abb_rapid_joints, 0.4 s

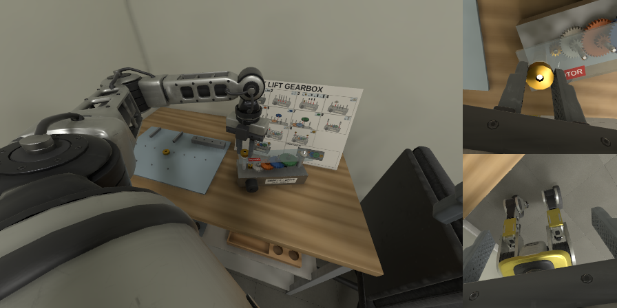R joints 111 34 -71 117 -59 107 -89, 300 -100 324, 0 0 -100, 0 -100 0, 110. L joints 79 67 -77 115 -93 95 66, 391 290 131, 0 0 -100, 32 -95 0, 28. Torso joints 436. Base. Head 45 43. Camera 99 59 464, 52 52 -68, 71 -71 0
T_ROB_R: MoveAbsJ [110.6,33.8,-71.0,117.4,-59.4,107.4,-88.6], vmax, fine, tool0;
T_ROB_R: g_MoveTo 110.0;
T_ROB_L: MoveAbsJ [78.9,66.9,-76.8,115.0,-92.5,94.6,66.2], vmax, fine, tool0;
T_ROB_L: g_MoveTo 27.8;
Set_torso [435.7];
Set_base [0.0,0.0,0.0];
Set_head [45.1,42.9];

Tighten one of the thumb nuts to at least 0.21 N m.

T_ROB_R: MoveAbsJ [110.5,33.8,-71.1,117.5,-59.6,107.3,-88.5], vmax, fine, tool0;
T_ROB_L: MoveAbsJ [79.5,66.8,-77.8,115.0,-92.6,94.2,16.8], vmax, fine, tool0;
T_ROB_L: g_MoveTo 19.2;
Set_torso [436.8];
Set_head [44.9,42.9];
